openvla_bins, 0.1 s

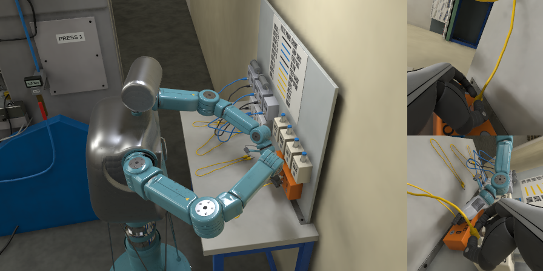R 275 161 1449, 46 66 59, -14 -60 79, 3, tips 18 34 106, 19 58 107, 6 46 62. L 316 201 1649, 45 69 56, -5 -61 79, 3, tips 20 -34 106, 18 -59 108, 7 -45 63. Base. Camera 1245, -2 -79 -61

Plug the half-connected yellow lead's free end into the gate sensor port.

138 129 135 128 128 127 0 128 129 127 128 126 127 128 127 129 117 115 122 128 128 127 19 128 130 128 127 126 128 128 129 130 128 128 128
